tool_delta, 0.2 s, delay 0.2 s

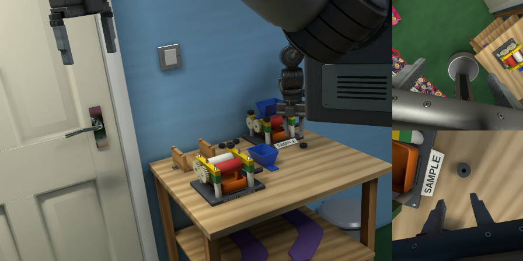R 303 537 1334, 0 100 0, 86 0 -52, 44. L -229 93 791, 0 100 0, 53 0 85, 110. Base. Camera 611, -4 34 94, 99 12 0

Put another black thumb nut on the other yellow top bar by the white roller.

R538520530500501474500 L500500500 B500500500
